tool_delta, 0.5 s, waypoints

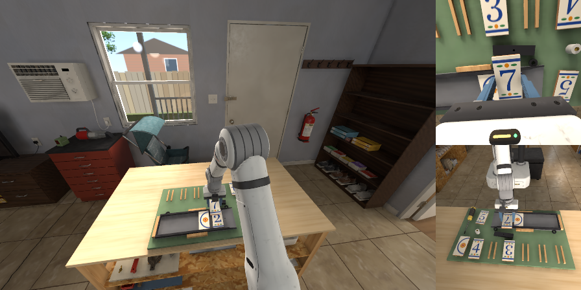R -19 666 542, -1 100 7, 99 0 13, 54. Camera 749, 0 48 88, 100 0 0

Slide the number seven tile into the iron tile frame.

R451580519500502500491
